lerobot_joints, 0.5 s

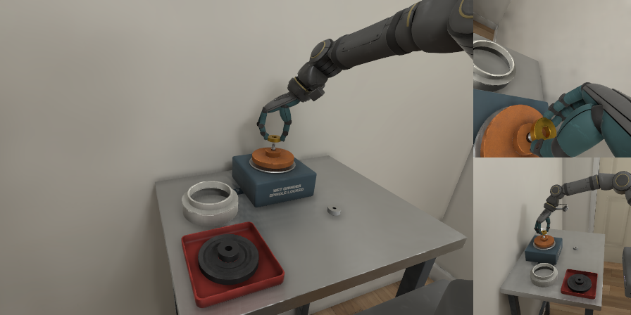R joints 43 47 45 72 2 52 -65, 592 -46 150, 0 0 -100, 65 76 0, 28, tips 13 16 105, 18 57 105, 3 58 106. Torso joints 579. Base. Camera 25 270 374, 85 -33 -41, -35 -94 2
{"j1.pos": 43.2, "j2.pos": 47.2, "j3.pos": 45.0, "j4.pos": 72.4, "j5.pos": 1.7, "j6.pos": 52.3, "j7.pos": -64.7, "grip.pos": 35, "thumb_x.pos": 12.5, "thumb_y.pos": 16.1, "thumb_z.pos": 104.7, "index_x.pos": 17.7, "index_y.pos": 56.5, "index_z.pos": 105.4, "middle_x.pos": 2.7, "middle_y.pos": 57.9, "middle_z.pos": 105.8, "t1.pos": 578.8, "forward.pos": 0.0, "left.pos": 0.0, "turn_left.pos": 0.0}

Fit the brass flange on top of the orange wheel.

{"j1.pos": 43.1, "j2.pos": 49.5, "j3.pos": 44.3, "j4.pos": 74.0, "j5.pos": 1.3, "j6.pos": 48.9, "j7.pos": -66.1, "grip.pos": 17, "thumb_x.pos": 13.5, "thumb_y.pos": 30.3, "thumb_z.pos": 101.9, "index_x.pos": 17.6, "index_y.pos": 46.4, "index_z.pos": 103.4, "middle_x.pos": 3.1, "middle_y.pos": 52.6, "middle_z.pos": 104.2, "t1.pos": 578.8, "forward.pos": 0.0, "left.pos": 0.1, "turn_left.pos": 0.0}
